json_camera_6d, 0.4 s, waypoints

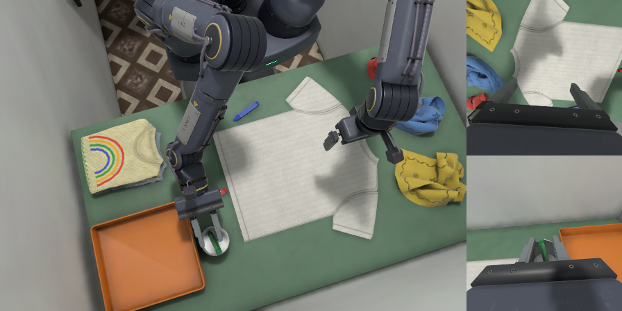R -56 206 849, 27 95 14, -96 28 -7, 35. L 284 -41 826, 0 25 97, -96 28 -7, 110. Base. Camera 984, 0 -25 -97
{"right": {"position": [-0.056, 0.206, 0.849], "rotation": [0.102, 0.116, -0.988, -0.957, 0.283, -0.066], "gripper": 0.035}, "left": {"position": [0.284, -0.041, 0.826], "rotation": [0.286, 0.928, -0.240, -0.958, 0.278, -0.068], "gripper": 0.110}, "base": [0.000, 0.000, 0.000]}

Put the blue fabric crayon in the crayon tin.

{"right": {"position": [-0.051, 0.150, 0.830], "rotation": [0.043, 0.238, -0.970, -0.981, 0.192, 0.004], "gripper": 0.035}, "left": {"position": [0.284, -0.041, 0.826], "rotation": [0.286, 0.927, -0.242, -0.958, 0.278, -0.068], "gripper": 0.110}, "base": [0.000, 0.000, 0.000]}
